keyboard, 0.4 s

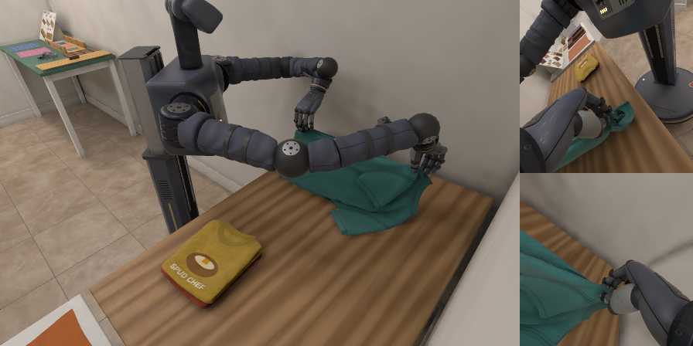R 434 551 744, 4 100 5, 70 -6 71, 0, tips 18 45 121, 23 60 126, 5 59 125, -12 54 122, -28 55 109. L 136 552 1038, 0 100 0, 70 0 71, 0, tips 14 -53 119, 25 -56 125, 4 -60 126, -13 -53 122, -28 -53 109. Base. Camera 1509, -3 59 81, 100 5 0

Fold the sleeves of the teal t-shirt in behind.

R> d16 r1 w18 i3 l3 ring 0 -2 0 L> d16 w18
